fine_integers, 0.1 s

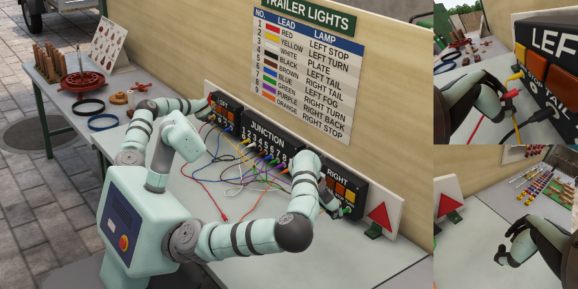R 550 -307 992, 33 31 -89, 17 -95 -26, 11, tips 14 23 90, 14 56 91, 5 36 62. L 697 607 858, 55 -2 -83, 5 -100 5, 2, tips 15 -27 90, 16 -46 91, 6 -38 53. Base. Camera -387 -1125 1918, 47 73 -50, 84 -54 0
55024,-30653,99208,-27961,-1789,-5107,1075,1402,2266,8999,1442,5575,9122,522,3626,6191,69657,60672,85756,29729,999,8918,222,1517,-2714,8952,1561,-4635,9103,564,-3755,5252,0,0,0

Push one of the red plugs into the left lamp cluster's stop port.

55000,-30677,99203,-27951,-1783,-5100,1140,1404,2211,9026,1424,5562,9112,497,3655,6202,70882,60766,84488,29610,462,9050,0,1742,-4393,8052,1940,-3115,7984,565,-3706,5283,1,-4,-4
